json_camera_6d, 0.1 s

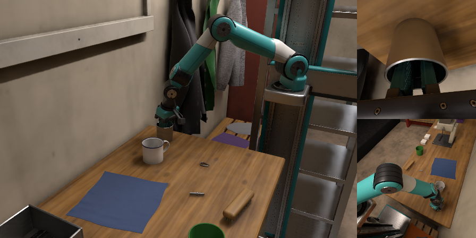R -62 35 1385, -18 83 53, -66 30 -69, 15. Camera 671, 2 -91 -42
{"arm": {"position": [-0.062, 0.035, 1.385], "rotation": [0.726, 0.476, -0.496, -0.664, 0.297, -0.687], "gripper": 0.015}}

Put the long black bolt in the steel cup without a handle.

{"arm": {"position": [-0.062, 0.035, 1.385], "rotation": [0.726, 0.475, -0.496, -0.664, 0.297, -0.686], "gripper": 0.030}}
